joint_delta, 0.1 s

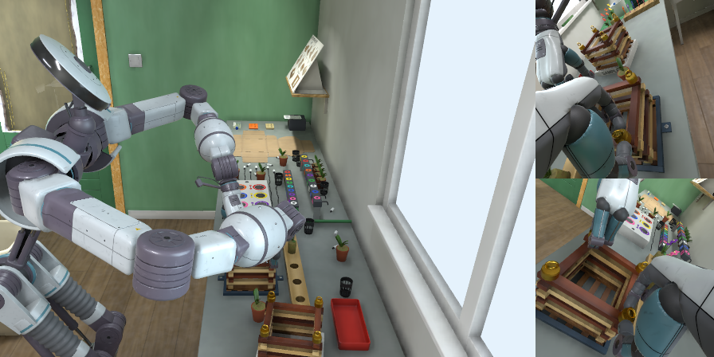R joints 116 43 -101 98 115 -51 -48, 699 -67 117, 0 -1 -100, -2 100 -1, 7, tips 24 38 132, 27 76 135, 9 54 85. L joints 122 53 -111 127 72 -39 16, 570 63 117, 1 1 -100, -44 90 0, 6, tips 25 -38 133, 28 -76 135, 9 -53 85. Torso joints 441. Base. Camera 602 -1278 976, 5 91 -42, 100 -4 3

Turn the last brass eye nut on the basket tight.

R535524450560384601734493t502514494i502485492m500500496 L506487496454700509215494t501487494i501515493m500500496 B500500500
